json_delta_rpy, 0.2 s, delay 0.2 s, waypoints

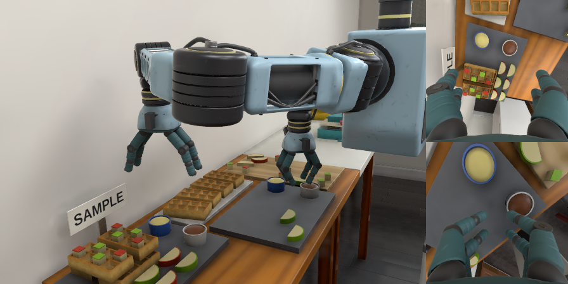R 275 -49 933, 0 0 -100, -67 -74 0, 31, tips 19 -23 131, 19 23 131, -19 23 131, -19 -23 131. L 417 328 1061, 0 0 -100, -95 -32 1, 112, tips 19 71 128, 19 -71 128, -19 -71 128, -19 71 128. Base. Camera -127 889 1331, 57 -78 -28, -81 -58 -4

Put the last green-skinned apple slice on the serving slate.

{"right": {"position": {"x": 45.6, "y": -112.3, "z": -17.1}, "rotation": {"roll": -0.3, "pitch": -0.1, "yaw": 25.3}, "grip": 0.26, "thumb": {"thumb_x": 0.0, "thumb_y": 0.6, "thumb_z": -0.1}, "index": {"index_x": 0.0, "index_y": -0.3, "index_z": -0.1}, "middle": {"middle_x": 0.0, "middle_y": -0.5, "middle_z": -0.1}, "ring": {"ring_x": 0.0, "ring_y": 0.2, "ring_z": -0.1}}, "left": {"position": {"x": -0.2, "y": -0.5, "z": 0.3}, "rotation": {"roll": 0.1, "pitch": 0.0, "yaw": 0.0}, "thumb": {"thumb_x": 0.0, "thumb_y": 0.2, "thumb_z": -0.4}, "index": {"index_x": 0.0, "index_y": -0.1, "index_z": 0.6}, "middle": {"middle_x": 0.0, "middle_y": -0.1, "middle_z": 0.6}, "ring": {"ring_x": 0.0, "ring_y": 0.4, "ring_z": 0.4}}, "base": {"forward": 0.7, "left": 0.7, "turn_left": 0.0}}
